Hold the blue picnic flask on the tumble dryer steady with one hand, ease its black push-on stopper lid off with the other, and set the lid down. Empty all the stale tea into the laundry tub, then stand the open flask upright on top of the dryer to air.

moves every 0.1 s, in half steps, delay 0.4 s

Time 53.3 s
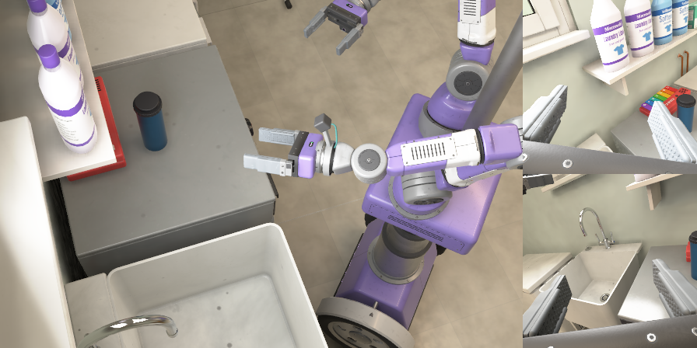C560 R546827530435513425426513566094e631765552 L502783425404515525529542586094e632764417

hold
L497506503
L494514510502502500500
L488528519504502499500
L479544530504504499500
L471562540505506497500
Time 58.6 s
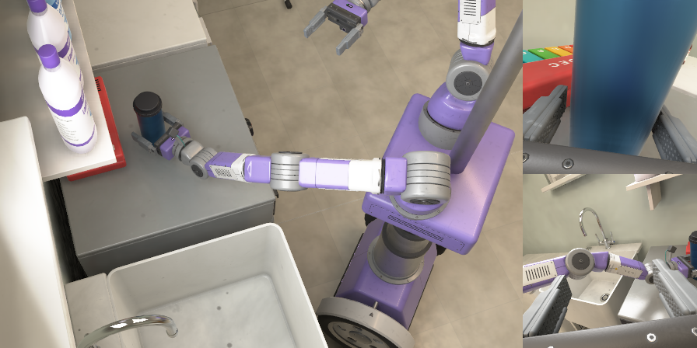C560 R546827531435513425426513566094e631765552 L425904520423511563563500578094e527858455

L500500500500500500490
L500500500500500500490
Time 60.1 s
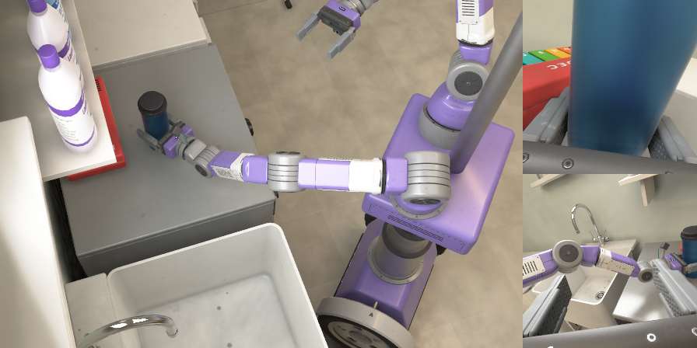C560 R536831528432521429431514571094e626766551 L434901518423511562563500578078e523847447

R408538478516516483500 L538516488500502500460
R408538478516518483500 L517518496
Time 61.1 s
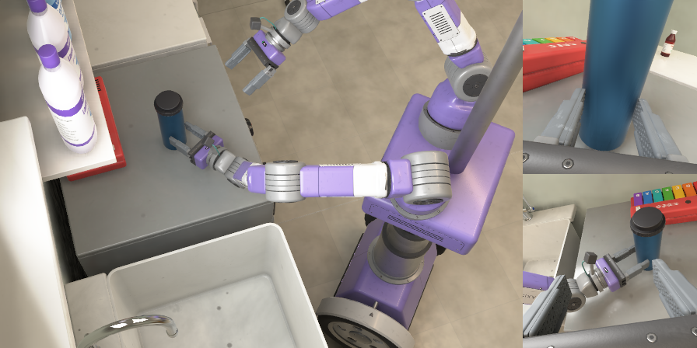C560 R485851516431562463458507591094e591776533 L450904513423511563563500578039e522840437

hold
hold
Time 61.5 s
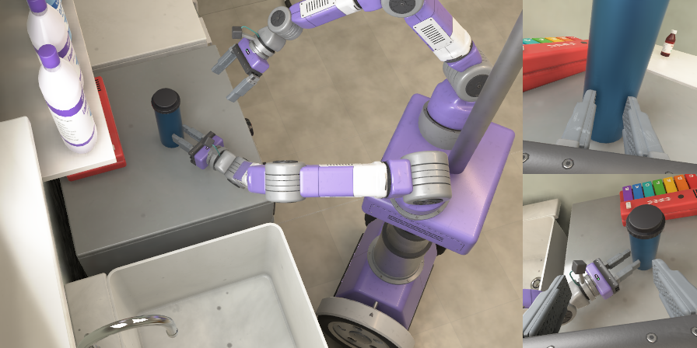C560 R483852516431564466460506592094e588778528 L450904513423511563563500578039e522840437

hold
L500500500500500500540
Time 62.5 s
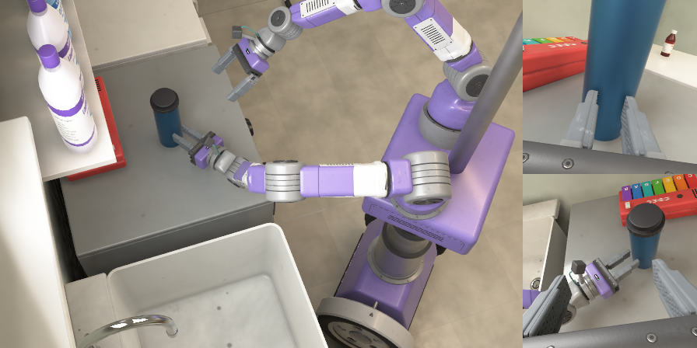C560 R483852516431564466461506592094e588778528 L450904513423511563563500578044e522840437

hold
L499500502
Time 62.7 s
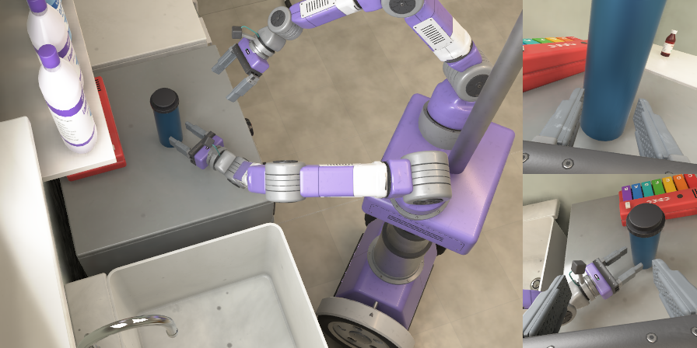C560 R483852516431564466460506592094e588778528 L450904513423511563563500578072e522840437

L492500508
L479498516
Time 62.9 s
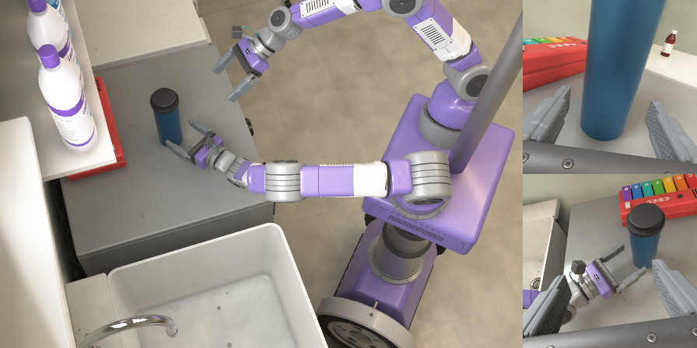C560 R483852516431564466460506592094e588778528 L450904513423511563563500578094e522840437

L464498528
L455496534
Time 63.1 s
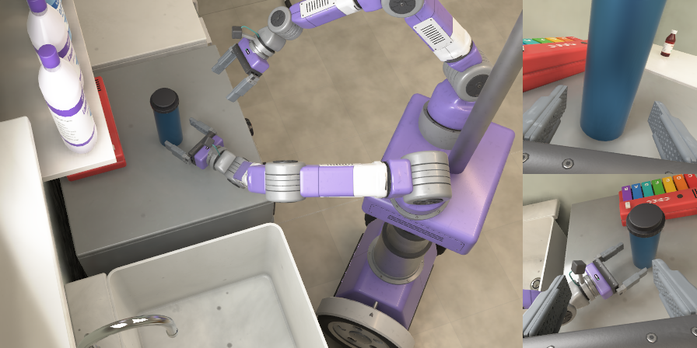C560 R483852516431564466460506592094e588778528 L450904513423511563563500578094e522840437

L458500531
L468502527
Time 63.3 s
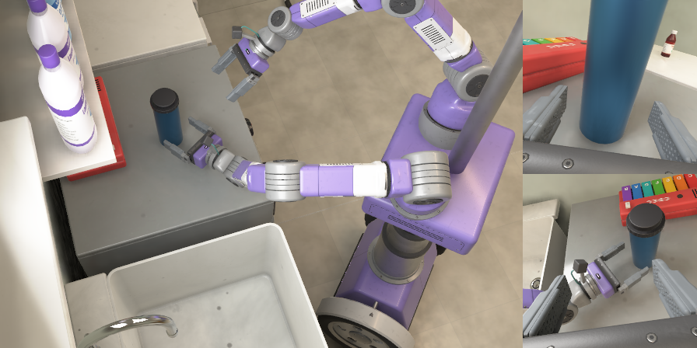C560 R483852516431564466460506592094e588778528 L448904515423511563563500578094e522841439

L476502519
L483502515500500500460
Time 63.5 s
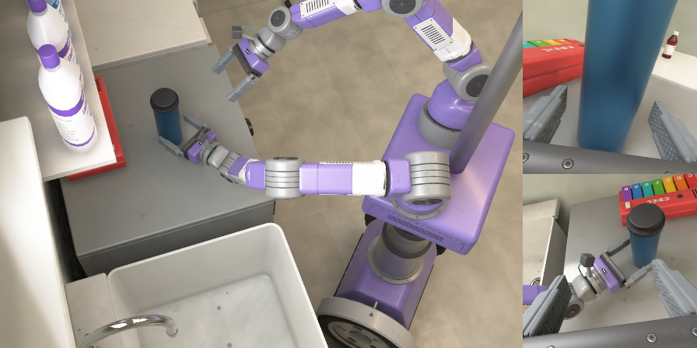C560 R483852516431564466461506592094e588778528 L441904520423511563563500578094e522844443

L490502509502500500460
L495500503500500500460
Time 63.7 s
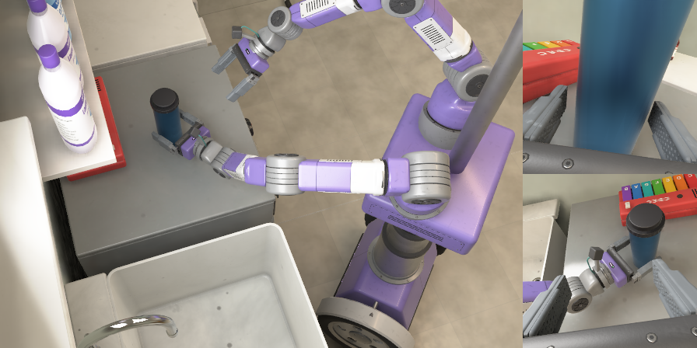C560 R483852516431564466461506592094e588778528 L438904522423511563563500578094e523847446

hold
hold
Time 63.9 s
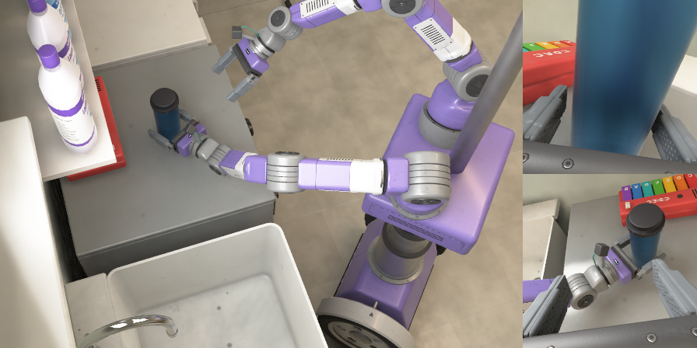C560 R483852516431564466461506592094e588778528 L437904523423511563563500577094e524848449

L500500500500500500460
L500500500500500500490
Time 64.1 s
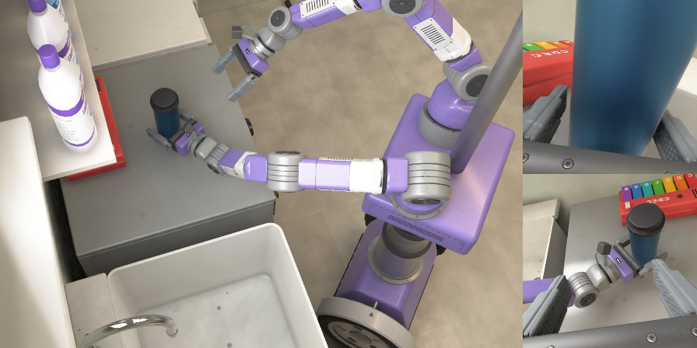C560 R483852516431564466461506592094e588778528 L436904524423511563563500577094e524849449

L500500500500500500490
L500500500500500500490
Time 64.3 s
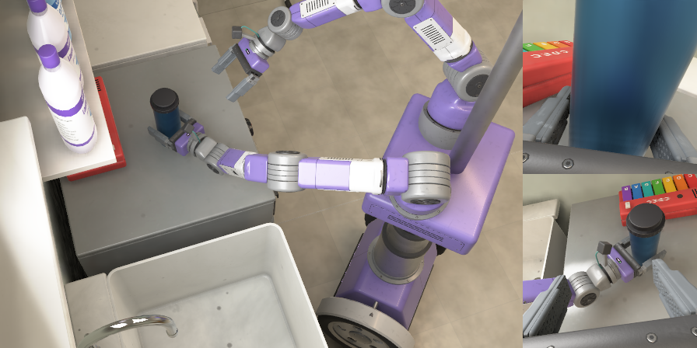C560 R483852516431564466460506592094e588778528 L436904524423511563563500577076e524849449

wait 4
R496502499 L502490500
R487504497501502498500 L505482497
R478508493505504495500 L518478483
R468514490507506494500 L537484468
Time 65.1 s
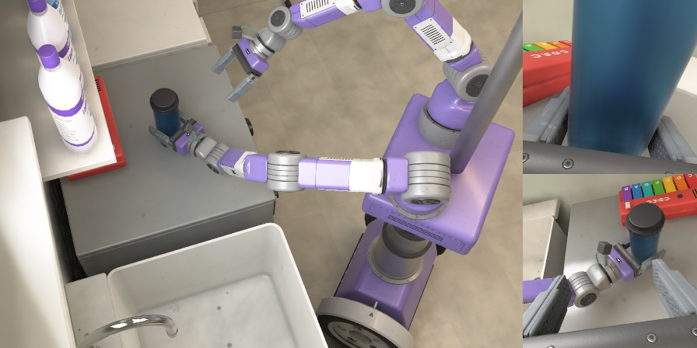C560 R483852516431564466460506592094e588778528 L436904524423511563563500577076e524849449

R458518488508508492500 L548490461
R451520488510508491500 L550496462
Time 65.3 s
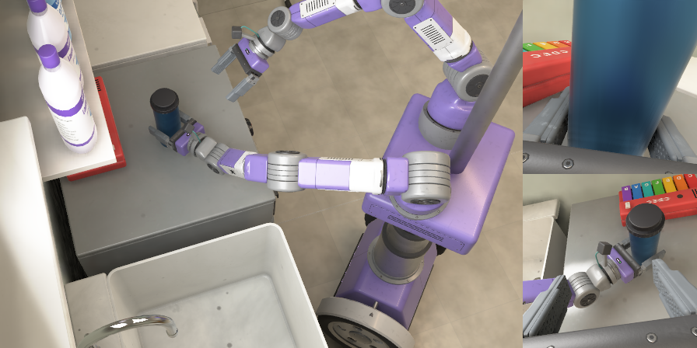C560 R481853516432565467461506592094e587779527 L437903524423511563563500578076e523847448

R456518489508508492500 L538506470
R465514491507508494500 L524512479
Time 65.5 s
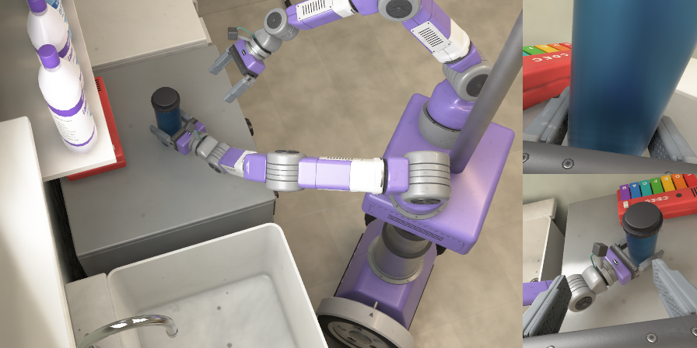C560 R478854514433568470463505593094e583781522 L441901520423511563563500578076e522842444

R474508494505506497500 L514516492
R484504496503502497500 L506514499
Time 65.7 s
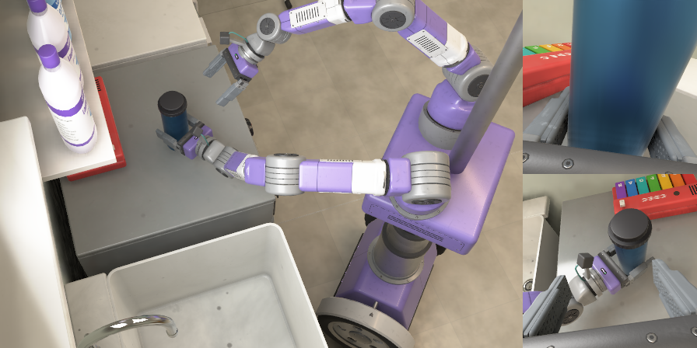C560 R472857513435571474466503594094e579786516 L446901516423511563563500578076e522839439

L500508500
hold
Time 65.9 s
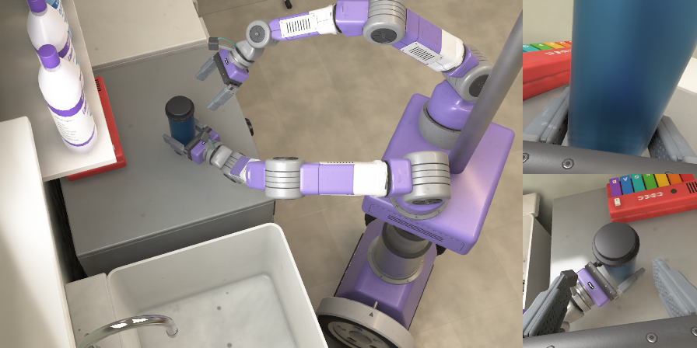C560 R468858512436574478469501595094e575790512 L449902513423511563563500578076e522838437

R500500500
hold
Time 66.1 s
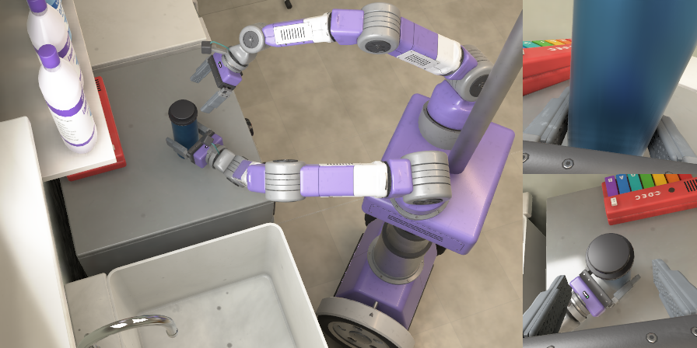C560 R466859512436574480470500595094e574793510 L450904513423511563563500577076e522840437

R498502500
R493508498
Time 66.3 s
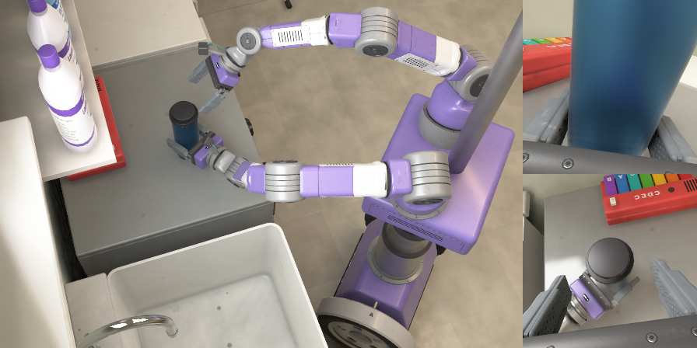C560 R466859511437575480470500595094e574793510 L450904513423511563563500577076e522840437

R484518496
R471534491500502500500
